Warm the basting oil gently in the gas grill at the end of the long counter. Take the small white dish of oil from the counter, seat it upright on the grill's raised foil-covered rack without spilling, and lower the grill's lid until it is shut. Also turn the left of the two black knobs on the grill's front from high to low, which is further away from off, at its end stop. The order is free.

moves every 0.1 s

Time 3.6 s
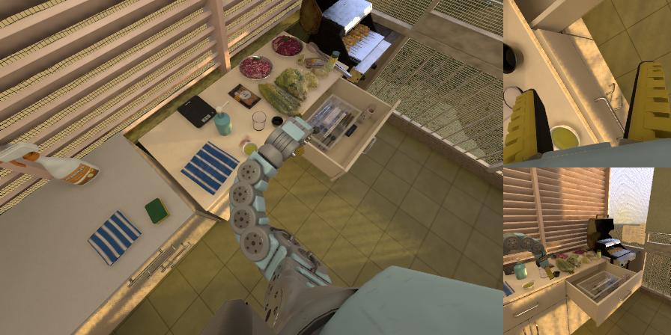C569 R551682352517593531553518417092e504626292

R454505493510496492500
R453505492510495492500
R454504493510494492500
R455505494509493492500e467523457
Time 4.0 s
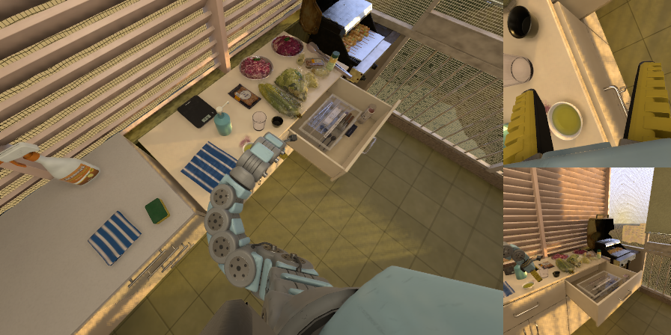C569 R531684348524586546561523425092e484631275

R458504495509493491500e476532457
R457503496509492490500e484538457
R458505496509491490500e489534457
R463505497509490489500
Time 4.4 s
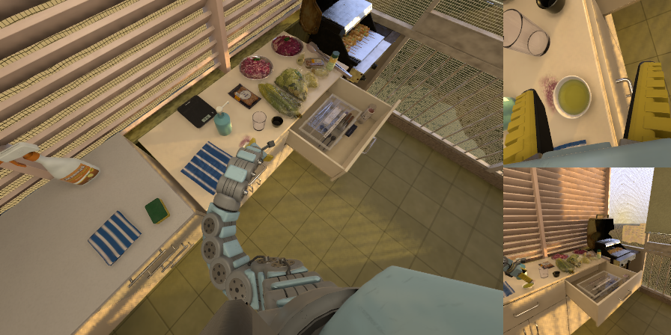C569 R513686346529575560574522436092e475646256

R467504499508490489500
R472505501506490489500
R477506502505489488500
R483507504504489488500
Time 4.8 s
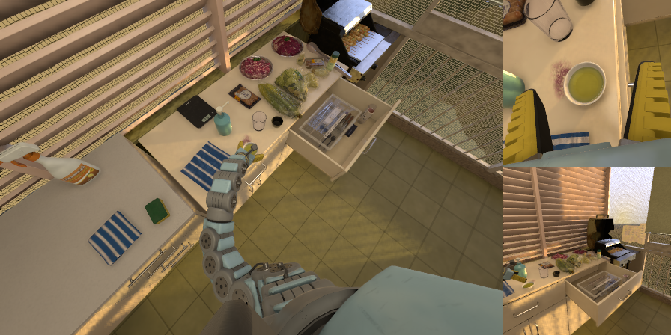C569 R501688347531564571586512451092e473653246

R489507505503489488500
R493506506502490490500
R496505506501492492500e504508498
R498503504e501503500
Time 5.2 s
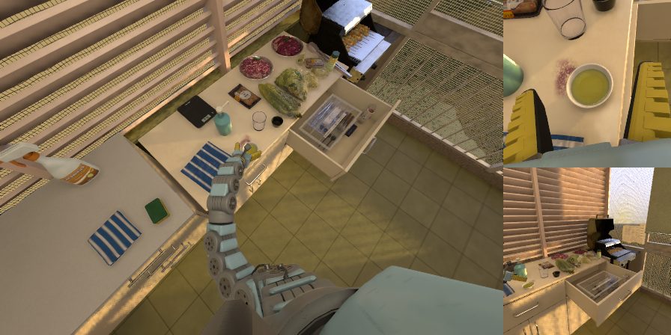C569 R499691349531558576593500462092e475659243

R500501501500499499500
R501500500
hold
hold
R500505500e499504500
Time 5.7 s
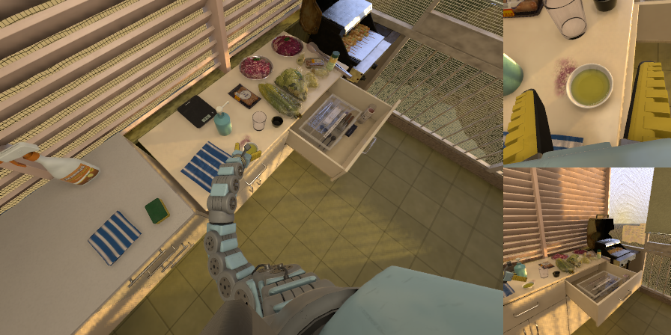C569 R499691350531557576593500463092e475659243

R500513500e499513500
R500520500e500520500
R500524500e501523499
R500524500e501523499
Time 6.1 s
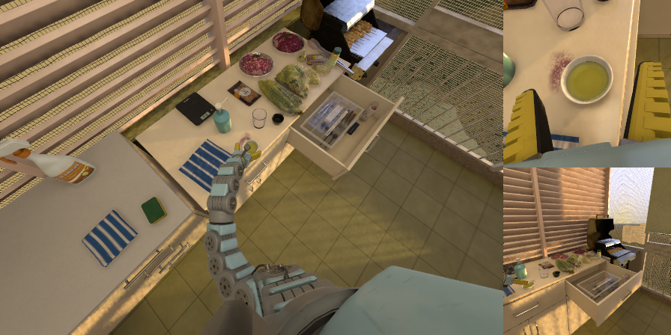C569 R498692350531557576593500463092e476659243

R501521500e500521500
R500514501e499517500
R500506500e499508500
hold
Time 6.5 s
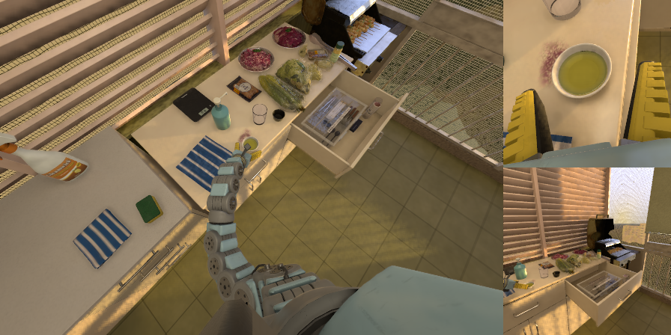C569 R499690350530557576593500463092e475659243

hold
R500501500
hold
R500501501
R500503504
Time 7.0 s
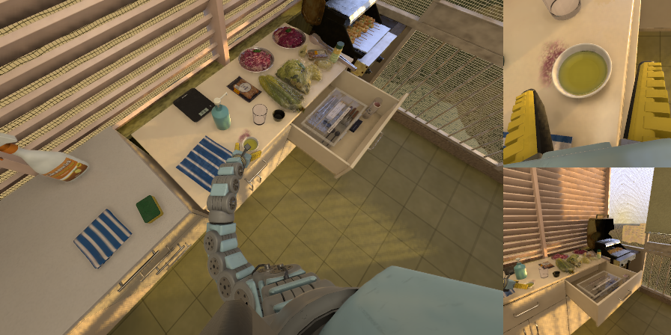C569 R499691350531557576593500463092e475659244

R500506509
R501510514
R502513518500499500500
R502514518
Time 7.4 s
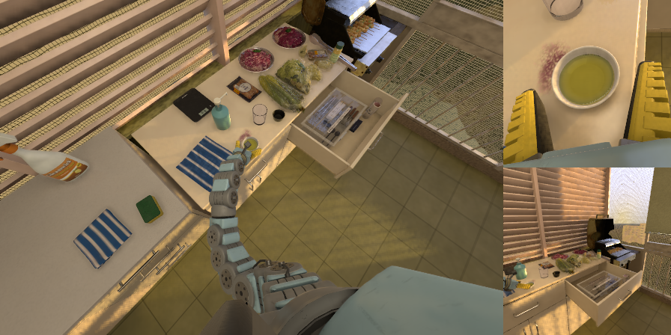C569 R499695356531557576593500463092e478662249

R503512517
R505510515
R505510513
R504507510
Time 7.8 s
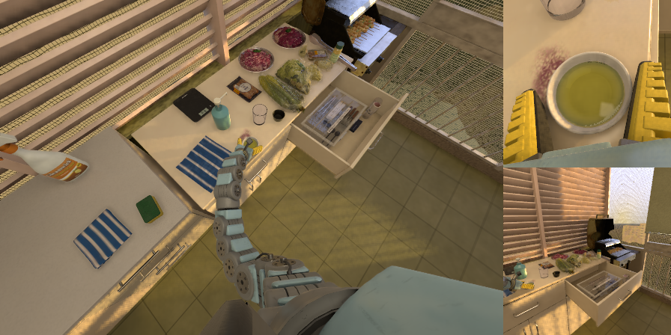C569 R501700362530557576593500463092e481664256

R503505507
R501504503500500500500
R500502500
hold
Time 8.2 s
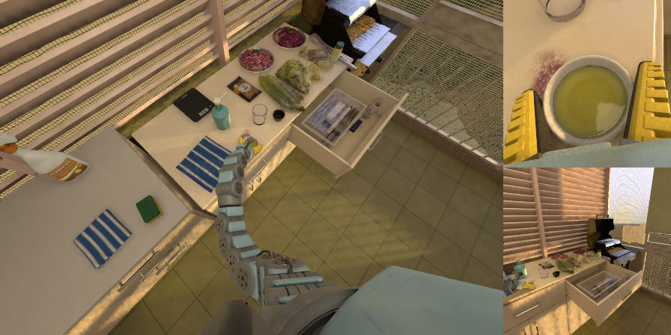C569 R502701364531557576593500463092e482665258

R500500499500500500469
hold
hold
hold
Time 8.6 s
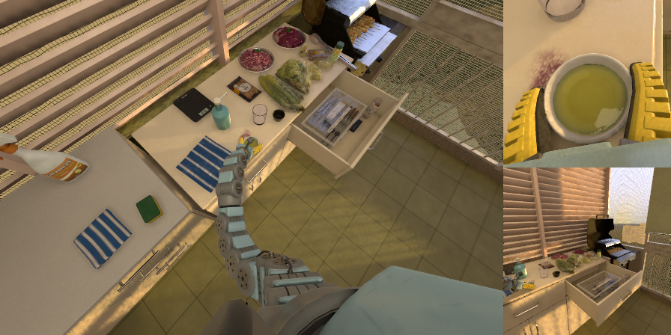C569 R502701364531557576593500463083e482665258

hold
hold
hold
hold
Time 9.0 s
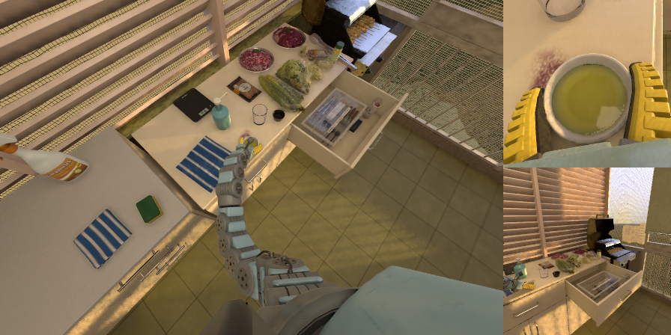C569 R502701364531557576593500463083e482665257

hold
hold
hold
R500494500e495494501
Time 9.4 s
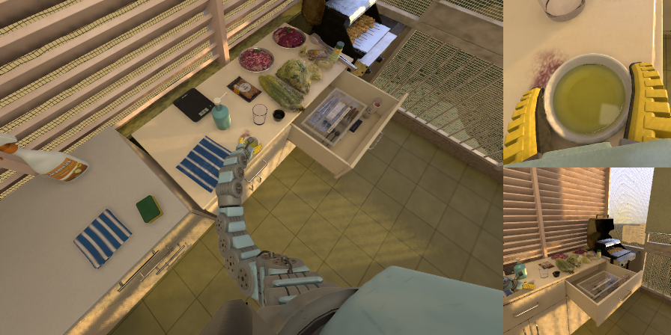C569 R502701364531557576593500463083e482665258

R500485501
R501475502500501500500
R503467503500502500500
R506458507500502500500
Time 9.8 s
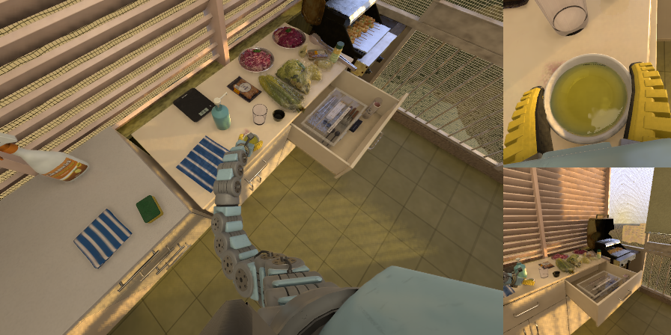C569 R502691365531557576593500462083e479660259

R509453511500503500500e492477517
R512449516501504500500e493475524
R515450520500505500500e498476530
R520454524500505499500e503478535
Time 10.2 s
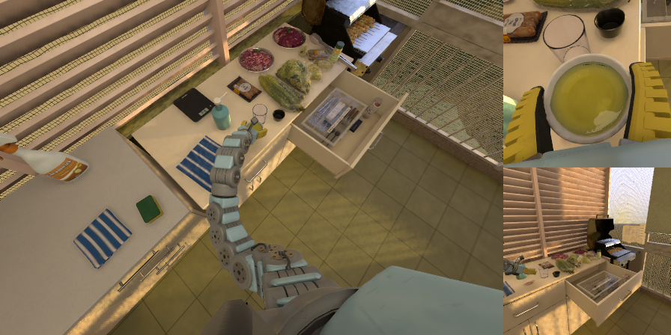C569 R508671371535557574590500457083e477650268

R524459528500505499500e508479539
R527466531500506500500e514481541
R528474532500506500500e518484541
R526483530501505500500e519488536
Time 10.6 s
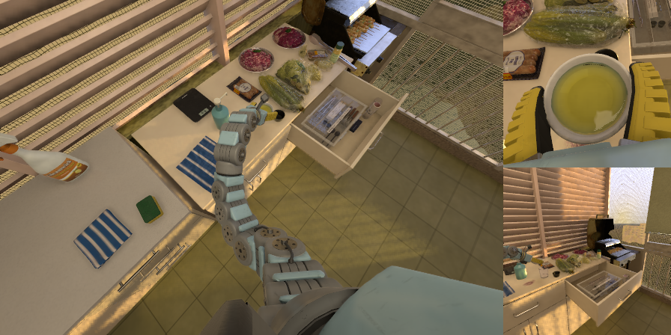C569 R519656384542557570586499450083e483642286

R522490525501504501500e517490528
R515497517500503501500
R510498511
R506499505
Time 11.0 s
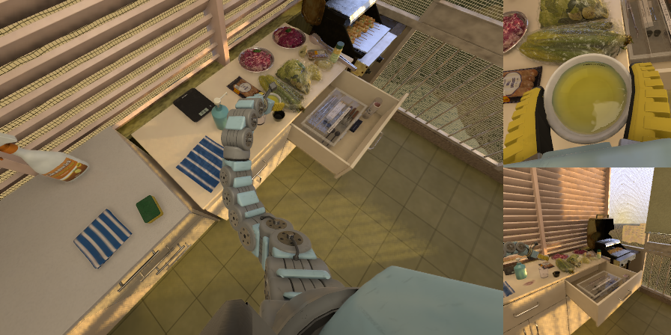C569 R526653393545557569584500445083e489638296

R502501501500500500500
hold
R499500500
hold
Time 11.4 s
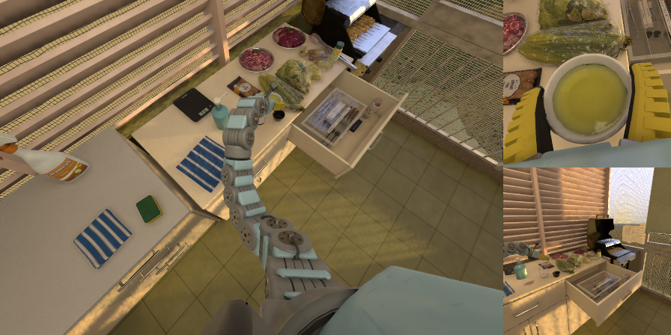C569 R527653393545557569584500445083e490638296

hold
hold
hold
hold
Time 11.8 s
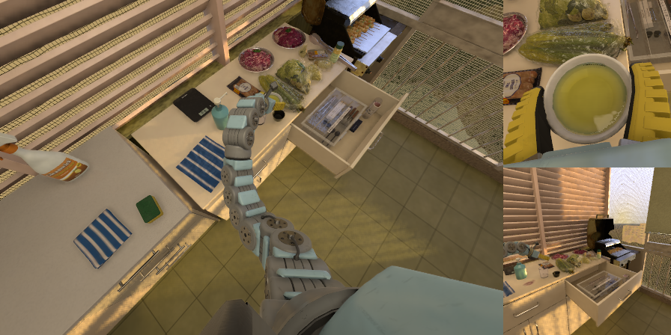C569 R527653393545557569584500445083e490638296

B500497501
B500493502
B500490503
B500487504
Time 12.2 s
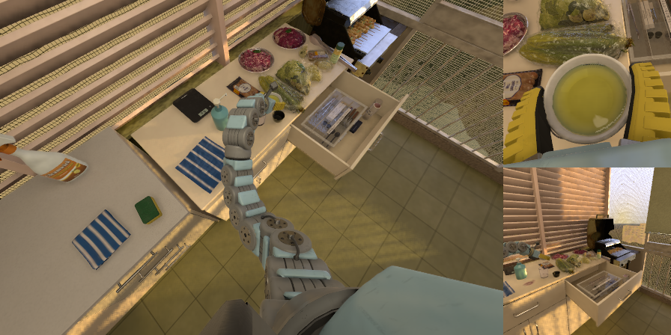C569 R527653393545557569584500445083e490638296

B499484506
B499480507
B500477507
B499474508
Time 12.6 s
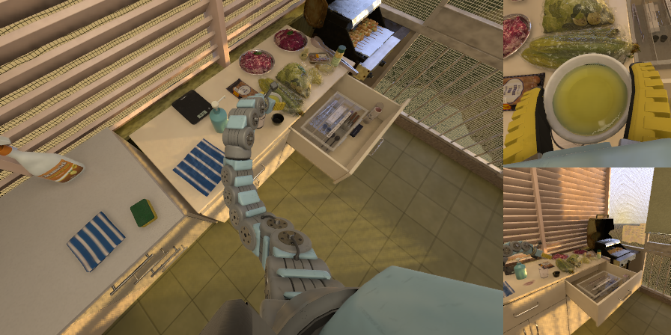C569 R527653393545557569584500445083e490638297

B499471510
B499468511
B498465511
B497462512
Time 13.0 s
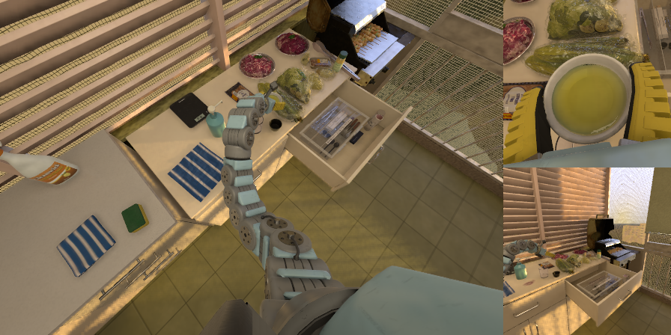C569 R527653393545557569584500445083e490638296

B497459513
B497456514
B496453515
B494450516
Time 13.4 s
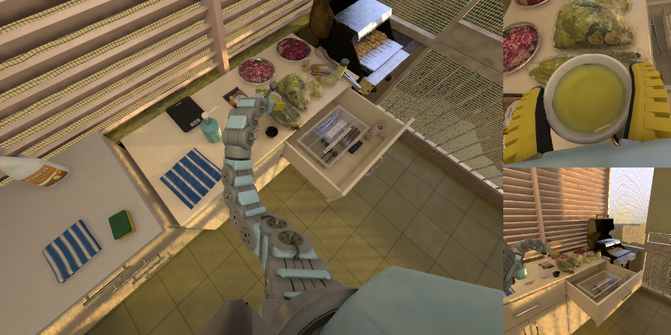C569 R527653393545557569584500445083e490638296

B493448517
B493446517
B493443518
B491441519
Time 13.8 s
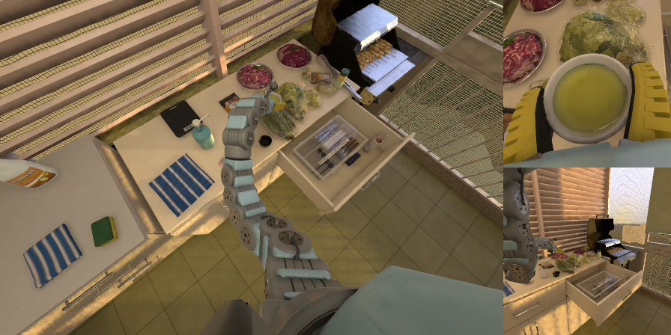C569 R527653393545557569584500445083e490638296

B489439519
B488437519
B487436520
B486435521
